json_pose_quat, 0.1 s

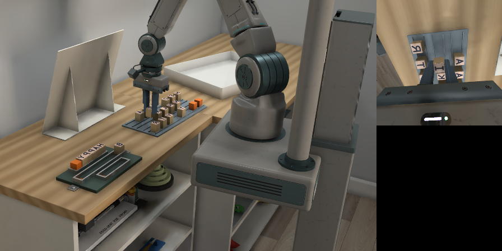R 445 -166 862, 0 -1 -100, 98 -21 0, 21. Base. Camera -176 1294 1505, 29 -87 -40, -94 -34 5
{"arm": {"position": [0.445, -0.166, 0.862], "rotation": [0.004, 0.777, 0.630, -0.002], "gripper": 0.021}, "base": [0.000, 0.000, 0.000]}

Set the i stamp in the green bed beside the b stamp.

{"arm": {"position": [0.445, -0.129, 0.895], "rotation": [-0.002, 0.773, 0.634, -0.001], "gripper": 0.011}}
